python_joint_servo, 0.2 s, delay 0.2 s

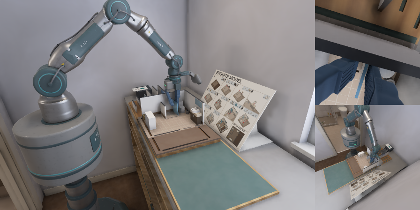R joints -19 47 92 0 41 96, 602 192 103, 1 0 -100, 98 22 1, 16. Torso joints 233. Base. Camera 432 -831 562, 5 91 -41, 99 -9 -7
arm.servo_j([-0.326, 0.813, 1.610, -0.007, 0.710, 1.684])
arm.gripper.move(0.016)
torso.move(0.233)
base.move(0.000, 0.000, 0.000)

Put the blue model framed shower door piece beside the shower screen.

arm.servo_j([-0.326, 0.815, 1.605, -0.008, 0.713, 1.684])
arm.gripper.move(0.009)
